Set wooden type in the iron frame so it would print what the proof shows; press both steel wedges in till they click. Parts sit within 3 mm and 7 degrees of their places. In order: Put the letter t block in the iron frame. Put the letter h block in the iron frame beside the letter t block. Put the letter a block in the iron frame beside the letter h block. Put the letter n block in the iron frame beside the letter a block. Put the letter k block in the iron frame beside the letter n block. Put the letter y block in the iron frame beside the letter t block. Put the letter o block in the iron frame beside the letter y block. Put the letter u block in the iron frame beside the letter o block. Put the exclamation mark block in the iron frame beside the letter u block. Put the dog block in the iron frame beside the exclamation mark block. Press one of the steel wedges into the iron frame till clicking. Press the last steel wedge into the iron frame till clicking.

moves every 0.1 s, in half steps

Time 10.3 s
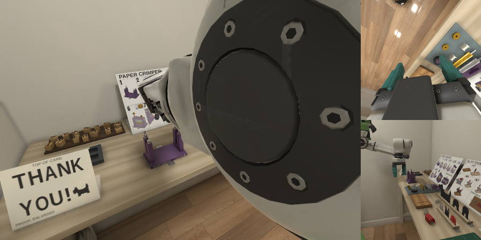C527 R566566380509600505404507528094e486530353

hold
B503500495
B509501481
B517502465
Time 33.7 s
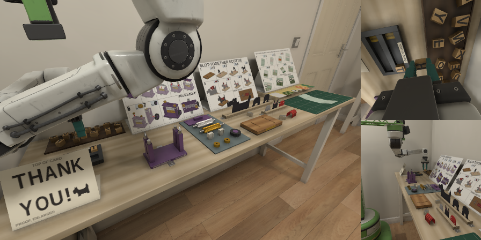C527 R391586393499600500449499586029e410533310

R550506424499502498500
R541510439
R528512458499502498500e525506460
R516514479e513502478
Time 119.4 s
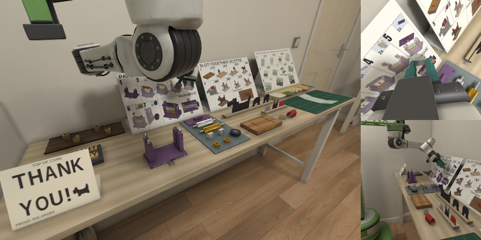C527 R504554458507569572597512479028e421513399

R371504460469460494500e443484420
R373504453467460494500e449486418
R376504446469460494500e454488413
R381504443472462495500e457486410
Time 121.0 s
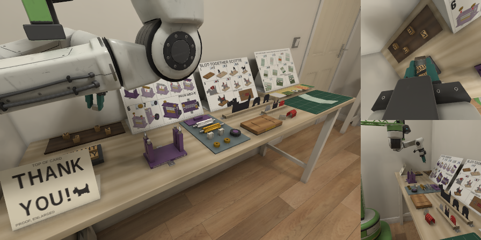C527 R411557393468593520595532500028e408515305

R420508395470550520500
R424510394465556518500e557460404
R430518393461560508500e555456419
R436530393460562498500e550464433
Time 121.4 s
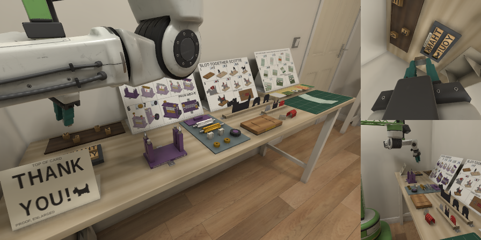C527 R394561370466594510581534453028e420507283

R447552404465564487500
R462574421471562477500
R483590451479554468500
R499596480486544464500
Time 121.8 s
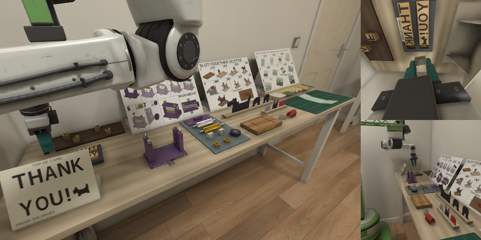C527 R388575356484599503560512421028e425509277

R507578494492528471500e482538526
R506552498495514483500e487524520
R502530501498506492500e492512510
R501518502
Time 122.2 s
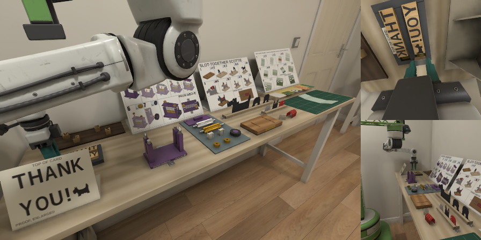C527 R389589355500600500549500413028e422515281

R500506500
hold
hold
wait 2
R502504499507500502500
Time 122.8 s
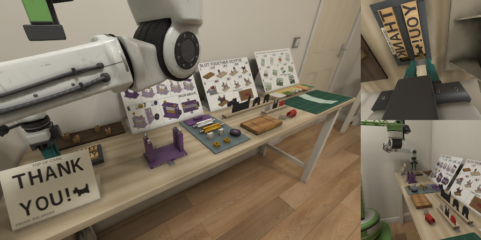C527 R389589355500600500549500413028e422516282

R504510499512498507500
R504510499512498507500
R505508503510500506500
R502510501507500504500
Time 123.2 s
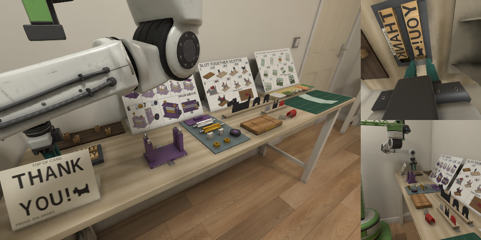C527 R389592356495600508549509413028e427519277

R501510498505500503500
R503506497
R503502497
R502506499495500497500
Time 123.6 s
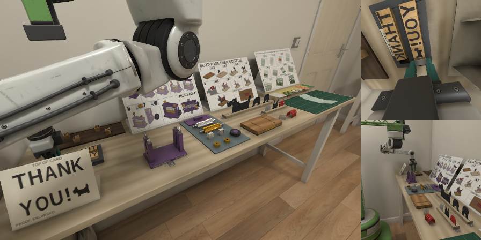C527 R390593355494599510549512414028e429521276

R500510500490500492500
R498514501485500492500
R499512502486500493500
R499508502491500496500
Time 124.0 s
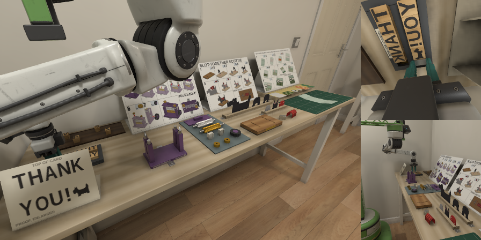C527 R389596355499600501550502413028e424520281

hold
hold
R502508499
R502514499
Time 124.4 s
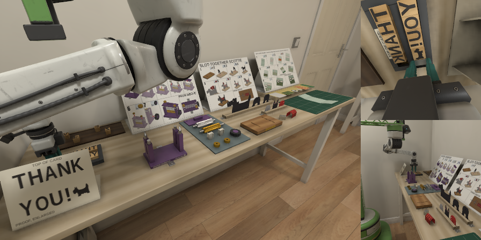C527 R389596355500600500550500413028e423520282

R502520499
R502522499
R502522499
R502518499
R502510499
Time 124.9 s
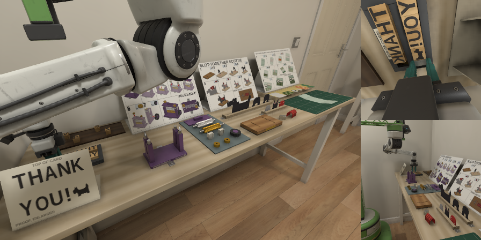C527 R389596355500600500550500413028e423520282

R502502501
R502500501
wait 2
R502500499500500500510
R502500499500500500508
hold
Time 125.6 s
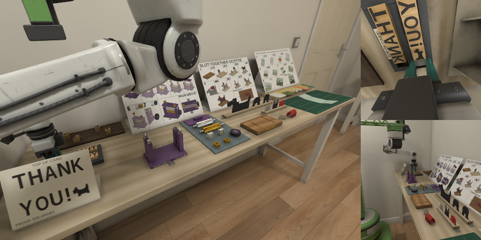C527 R389596355500600500550500413029e423521282

hold
hold
hold
hold
hold
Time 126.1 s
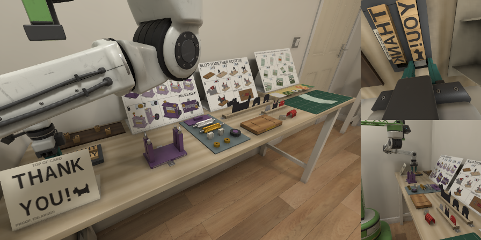C527 R389596355500600500550500413036e423521282

R500488500
R502480499500500500464
R502480499
R500488500
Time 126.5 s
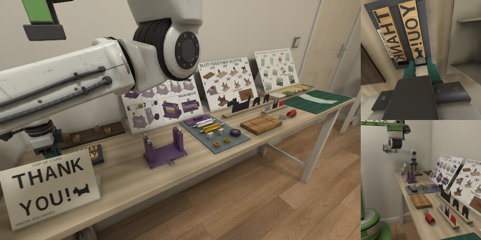C527 R389593355500600500550500413028e423519281

R500494500
hold
R500504500
R500508500
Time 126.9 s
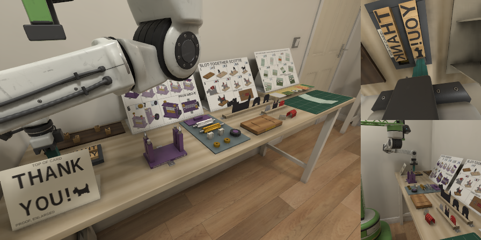C527 R389593355500600500550500413000e423519281

R500510500
R500508500
hold
R500502500
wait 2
R500510500
R502516499
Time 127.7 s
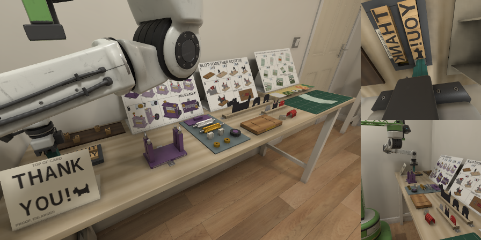C527 R389595355500600500550500413000e423520282

R500522500e499502502
R500526500e499504502
Re501512502
hold
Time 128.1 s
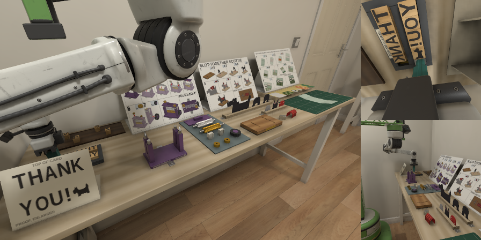C527 R389595355500600500550500413000e423519282

R502516499
R502508499
R502506499
hold
hold
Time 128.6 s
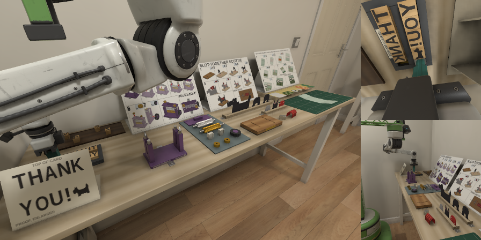C527 R389595355500600500550500413000e423519282

R502486499
R502468499500500500539
R498454501501498504500
R498450501500496508500
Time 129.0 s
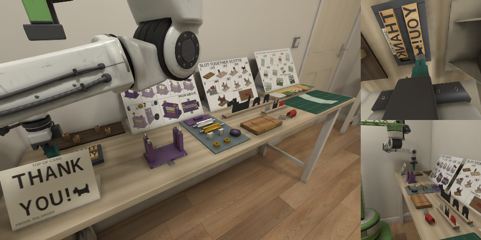C527 R389588355498600500550501414006e423516281

R497430503504492522500
R499410511507488533500
R518406535510482539500e507448488
R539416562516480535500e491460505
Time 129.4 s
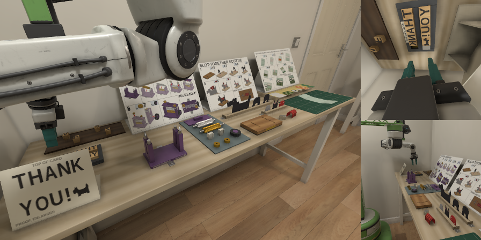C527 R390571359477597504556517419037e425506277

R560438583522480527500e474482526
R573460594525480516500
R582478596523478502500
R588486594523478492500e443540588
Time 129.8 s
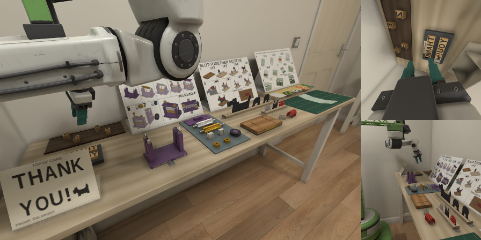C527 R408561380464592516566538435039e417506287

R595490592518478481500e443566602
R599494589514478474500
R600496587510478475500
R601496585510478477500e460508635
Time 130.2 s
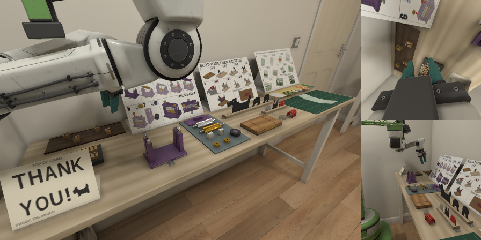C527 R426559397475595520580532449039e406517312

R603498582511478480500e467502633
R604498578512480482500e483512637
R608498577514480484500e493512636
R609498574514480484500e504504638
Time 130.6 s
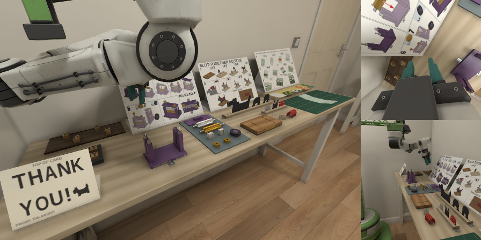C527 R452559417485595527591523467039e401518342

R612498569517484485500e515512633
R614496569521486486500e527522630
R615498564523486484500e539528622
R618498561522488482500e546530616
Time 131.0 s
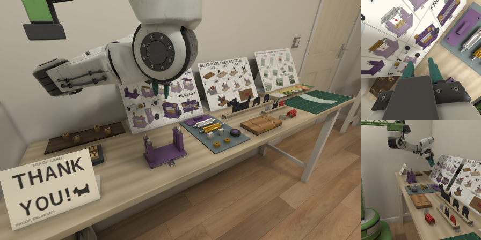C527 R474559430491592537596517479039e407522371

R619496559525492479500e552532602
R623496556531496477500
R624494552535498476500
R626494547536500472500
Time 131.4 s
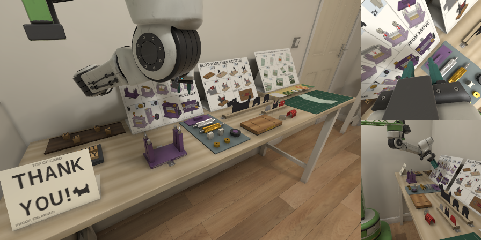C527 R504558443506581559599503486039e420530392

R629494542533504470500e565550555
R630492537529506469500e567548550
R631492533525508469500e572550545
R631494527519510470500e575548542
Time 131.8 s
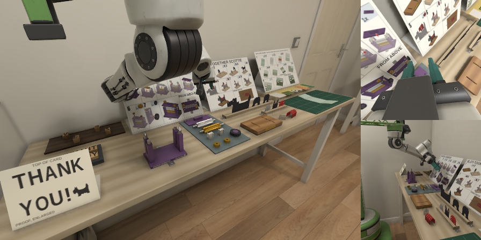C527 R533557451526564572597484480039e435541404

R632496520510512475500e582538542
R630498515503514479500e588528543
R631502510496514485500e594518547
R630504506489514490500e600504550
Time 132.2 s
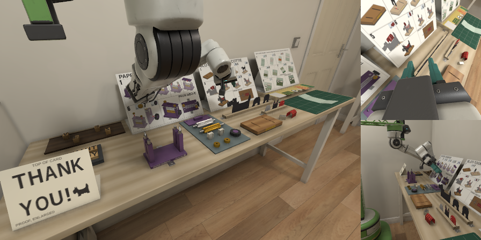C527 R561557454541560568591470472039e455547414

R629506501482514496500e609490549
R628506497478512502500e618480547
R628510490473512507500e625470543
R627512487468512513500e630460535
